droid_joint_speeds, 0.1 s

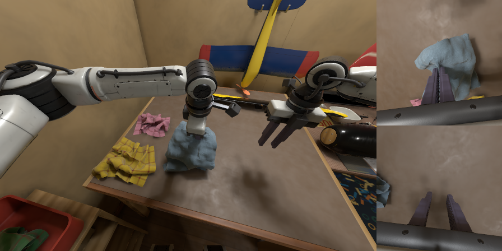R joints 102 62 -99 109 -83 88 57, 434 -293 927, 1 5 -100, -19 -98 -5, 35. L joints 94 10 -89 96 80 -87 -17, 463 -39 934, 25 -6 -97, -94 22 -26, 3. Torso joints 329. Base. Head 0 45. Camera 151 0 1300, 71 0 -71, 0 -100 0

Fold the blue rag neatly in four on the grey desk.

[0.00, 0.00, 0.00, 0.00, 0.00, 0.00, 0.00, 0.73, -0.12, 0.07, -0.05, 0.33, -0.01, -0.03, 0.25, 1.00, 0.000, 0.000, 0.000, 0.00, 0.00, 0.00]
